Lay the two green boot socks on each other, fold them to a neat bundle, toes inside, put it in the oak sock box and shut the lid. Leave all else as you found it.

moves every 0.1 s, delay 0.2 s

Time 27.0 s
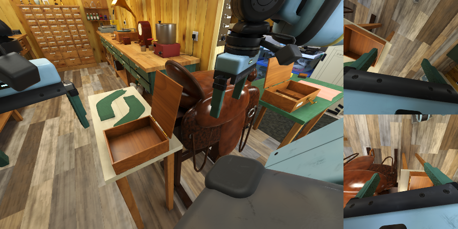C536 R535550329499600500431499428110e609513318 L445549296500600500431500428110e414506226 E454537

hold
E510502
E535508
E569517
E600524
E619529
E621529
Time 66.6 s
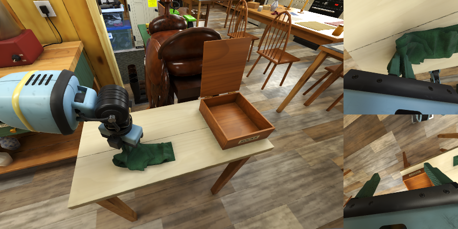C547 R592547280499600500400499494110e639509221 L463609312488599504596512474007e398535288 E497547

L537507504500481510500
L533517506500483510500
L528523507499484509500
L525525507499486508500
L522524506499488507500
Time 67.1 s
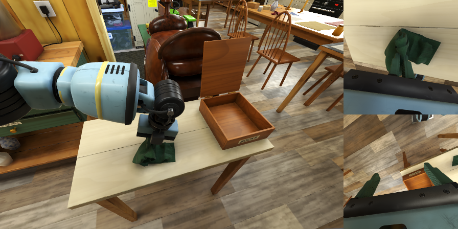C547 R592547280499600500400499494110e639509221 L485610313467594496594533511007e433538298 E497547

L518519506499490506500
L510511504
hold
hold
L500500500500500500500
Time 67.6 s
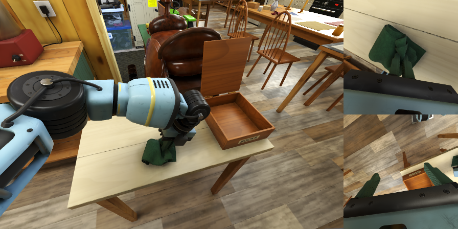C547 R592547280499600500400499494110e639509221 L494620316459591488587542526007e447545298 E497547

hold
hold
R510511502500500500460e505512498 L500500500500500500533
R522524504500500500460e507518492
R531533506500500500460e507521488
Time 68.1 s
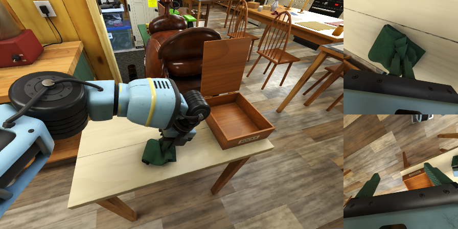C547 R592547280499600500400499494110e639509221 L494620316459591488587542526007e447545298 E497547

R534537506500500499469e502508483 Le501496500
R537542507e499501482 L505496501502500495500
R541546508500500499500e499501486 L513487504505500486500
R532553510 L512477502506500481500
R513557512 L500465496506500481500
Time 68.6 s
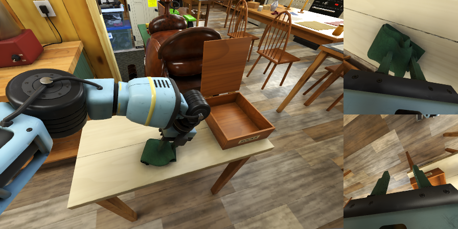C547 R608565283499600500400499494058e641516214 L495619316462592489588540526040e446544298 E497547

R485550513500499499500 L486458489505500483500
R457535511e511542538 L475457485504500486500
R442520509e510560545 L468463483502500489500
R442510508 L463472482501500493500
R444507506e494572553 L460478482500500496500
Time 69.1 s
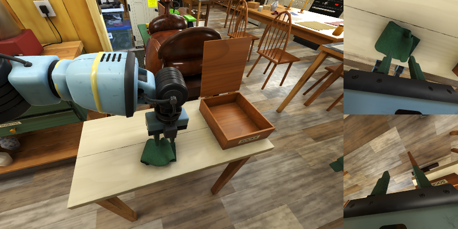C547 R608590289500600499400500494058e645527223 L492601313493600499596507529040e422532296 E497547

R439507506500500501500e481562562 L453482481
R433506508e471547569 L446484479
R430506509e463529571 L442485478
R430506509e458512568 L441484478
R431507509500499501500e455498563 L442485477
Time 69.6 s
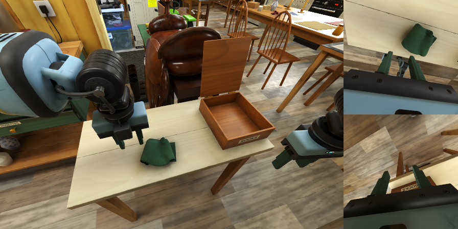C547 R571595293500600500400500493058e634563262 L466587301500600500596500529040e387527280 E497547

R432507510e453487557 L443485477
R432506512500499501500e447486552 L445485478
R432505513e442485546 L449486481
R432506513500499501500e440492538 L460491485
R433505514e437499530 L473493490
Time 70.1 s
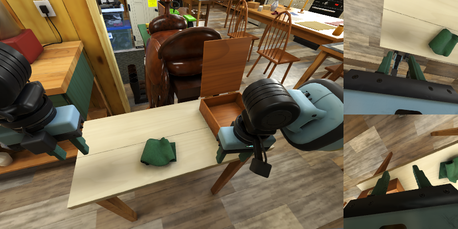C547 R538598299501600500400501492058e613560288 L438580291500600500596500529040e368528258 E497547

R433506514e436504523 L486497495
R433506514500499501500e436503517
R435506514 L500500500
R439505513
R451504510
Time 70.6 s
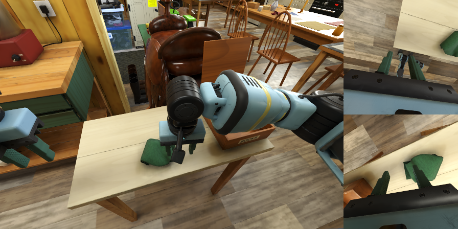C547 R502601306501600500400501491058e578558303 L426577286500600500596500529040e361531245 E497547

R466503507 L500500500
R483502504
hold
R500500500500499501500
hold
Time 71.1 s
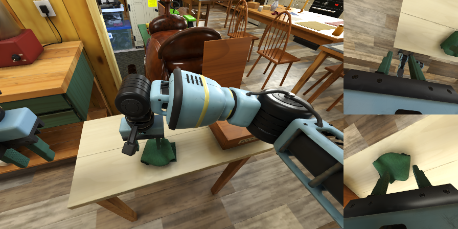C547 R480603310501600500400501490058e556558304 L426577286500600500596500529040e361531245 E497547

hold
R500510507500508497500
R500520512500516494500
R500526513499519493500
R500527512499517494500e487507497
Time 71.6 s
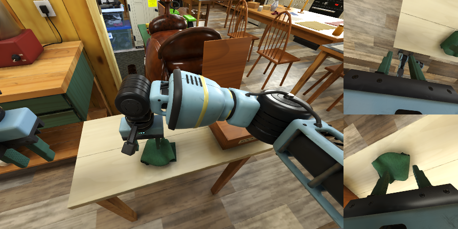C547 R480606312503600500400503497058e553560304 L426577286500600500596500529040e361531245 E497547

R501524507500510496500
R500519503
R500517500500501500500
R500516500
R500515500
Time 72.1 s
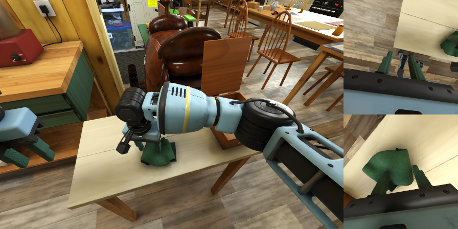C547 R480618316511599498402511517058e550564302 L426576286500600500596500529040e361531245 E497547

R500514500
R501512500
hold
hold
R501510500500500502460
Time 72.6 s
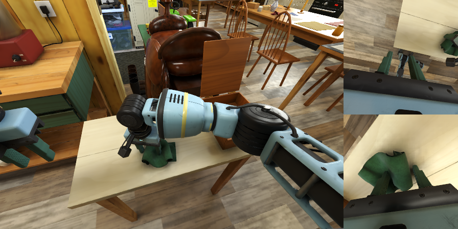C547 R480622317511599498402512518058e549566302 L426577286500600500596500529040e361531245 E497547

R501507500500500502460
R501504500500500502460
R498505500500500502490
R498506500500500502490
R499507500500500502490
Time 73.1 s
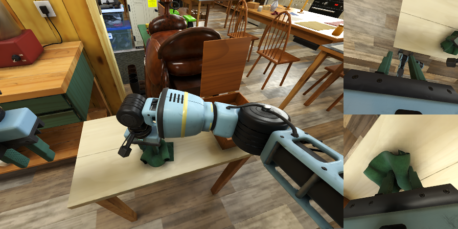C547 R480621317512599498402512518028e549565302 L426576286500600500596500529040e360531245 E497547

R499507500500499502490
R499507500500499501490
R499507500500500501492
R499507500500500501492
R501505499500500501493
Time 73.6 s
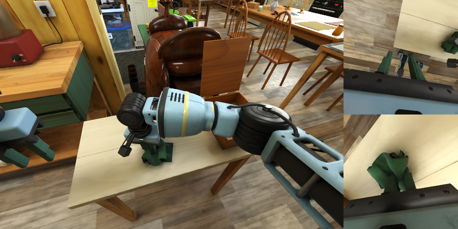C547 R480621317511599498402511517017e549565302 L426576286500600500596500529040e360531245 E497547

R505493499501500503493
R511479498501500505493
R517467498501500506500e529486506
R520458499501498505500e529480506
R523455503500493504500e529478505
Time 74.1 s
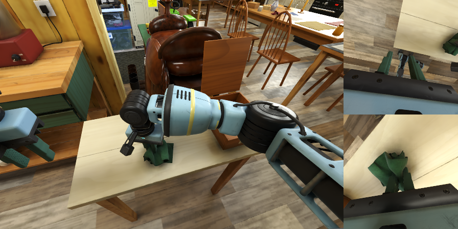C547 R482616316507600499402507517013e554564303 L426577286500600500596500529040e361531245 E497547

R525456507500487503500
R529456512500481502500
R532457515500477501500e529466500
R534458516500475500500e529461498
R532459515500475499500e525462496
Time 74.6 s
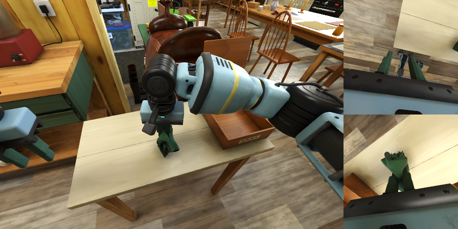C547 R497591319500600500400500495012e573549305 L426576286500600500596500529040e361531245 E497547

R527467513500479499500e520472495
R519475510500484500500e513483496
R510487506500491500500e506493498
Re502496499
hold
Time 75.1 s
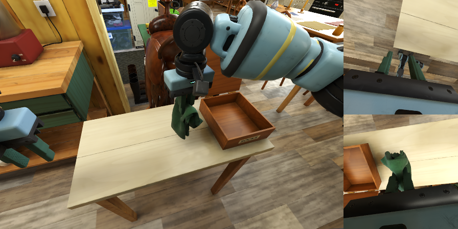C547 R510574325500600500408500461012e582537303 L426576286500600500596500529040e361531245 E497547

hold
hold
R500500500500499500500
hold
R506500503500495499500
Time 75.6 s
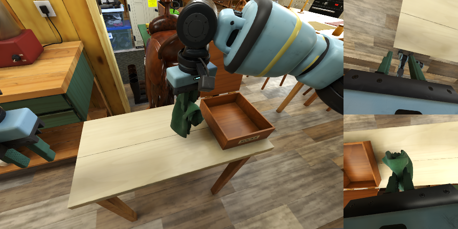C547 R511573326500600500409500458012e583536303 L426577286500600500596500529040e361531245 E497547

R515500509500488498500e508491497
R526500517501480497500e517491494
R535499523503474497500e521495493
R539500525503470497500
R540499526504469497500
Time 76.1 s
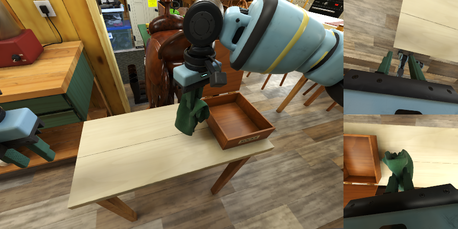C547 R517573330502600501417503444012e586533302 L426577286500600500596500529040e361531245 E497547

R541499526504469497500
R541499526504468497500
R541500526504468498500
R541500526505468498500
R541501526506468499500e522501488
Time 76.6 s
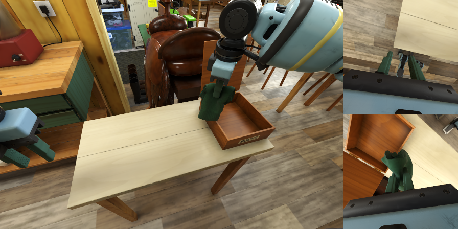C547 R541572345504599511466511407012e602535296 L426577286500600500596500529040e361531245 E497547

R540502526506469499500
R535512524509472500500
R528526520514477502500
R517536513517485503500
R507541505517493504500
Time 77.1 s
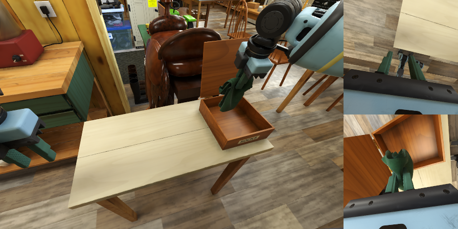C547 R561577359495597524518525405012e615541288 L426577286500600500596500529040e361531245 E497547

R502540496513498503500
R503536487508499502500
R504532481502499501500
R506530477496500499500
R506528477491500497500
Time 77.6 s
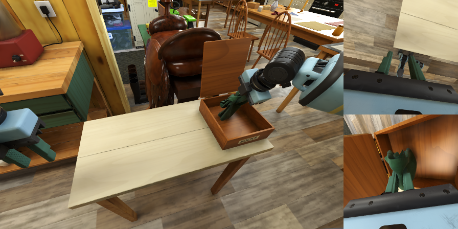C547 R565597358487589544525546415012e626552277 L426577286500600500596500529040e361531245 E497547

R506527477487500496500
R505527480484500495500
R504526485483499495500
R503524490483499495500
R502522492484500495500
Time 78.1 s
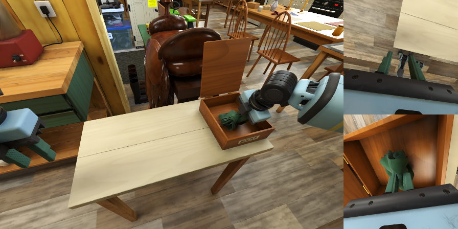C547 R568611348492596528526529408012e626555277 L426577286500600500596500529040e361531245 E497547

R501516494488500497500
hold
hold
hold
R501507498
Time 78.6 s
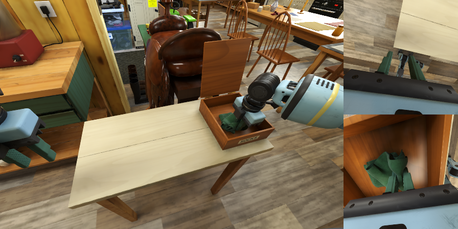C547 R569618345498600506528507404012e620557283 L426577286500600500596500529040e361531245 E497547

R501507498498500499540
R501507498498500499540
R501507499499500500538
hold
hold
hold
